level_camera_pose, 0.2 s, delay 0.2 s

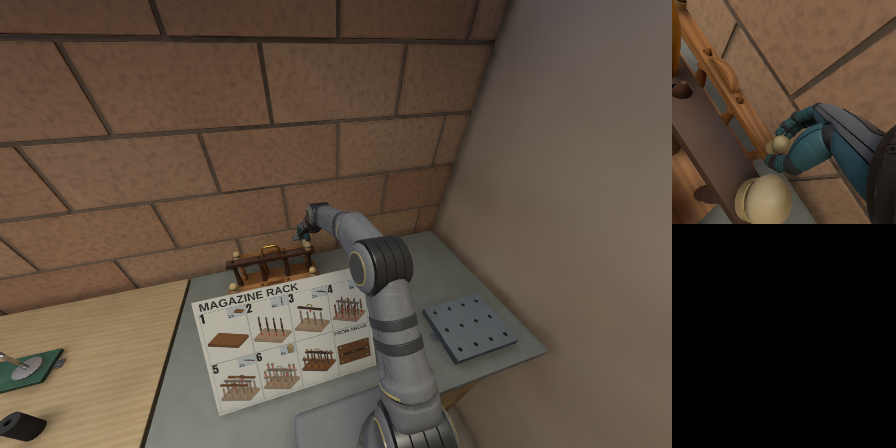R -112 560 614, 0 100 0, -51 0 86, 28, tips 13 19 104, 20 60 106, 6 60 105. Base. Camera 719, 0 61 79, 100 0 0
R472640404500600500449500586028t500500500i500500500m500500500 B500500500

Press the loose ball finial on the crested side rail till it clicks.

R472636404500600500449500586023t500503500i500495500m500496500
